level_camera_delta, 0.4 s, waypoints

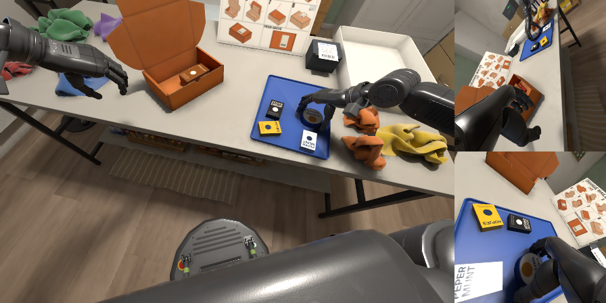R 311 441 377, 0 100 0, -58 0 81, 88, tips 15 -5 125, 21 98 126, 4 98 126, -13 98 122, -27 98 106. L -294 313 337, -9 97 22, -92 0 -40, 42, tips 15 -18 124, 21 -75 125, 4 -75 125, -12 -75 121, -28 -77 109. Base. Camera 1245, 3 88 47, 100 -4 0

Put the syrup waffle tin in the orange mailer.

R500500500500500500486t500507500i500492500m500492500r500491500l500489503 L500500500t500500500i500500500m500501500r500500500l500500500 B500500500
